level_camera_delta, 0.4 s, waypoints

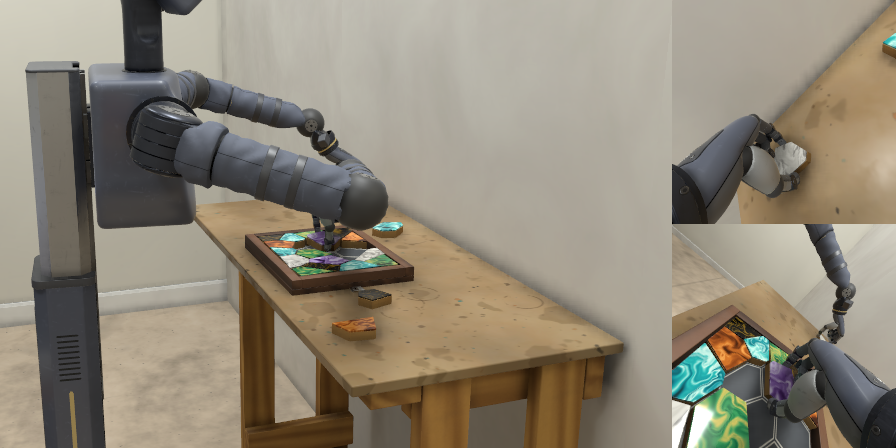R -20 584 1930, -4 97 24, -34 -24 91, 34, tips 16 14 124, 15 81 125, 7 45 64, -10 42 58, -21 41 53. L 45 601 2343, 0 100 0, -98 0 -18, 28, tips 15 -16 124, 15 -75 125, 6 -43 71, -10 -40 63, -21 -39 57. Base. Camera 623, 0 28 96, 100 -1 0

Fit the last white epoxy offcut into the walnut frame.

R503486487499499499506t500496500i500505500m500500500r500500500l500500500 L487443442500499500485t501492499i501506499m500500496r500500496l500500497 B500500500
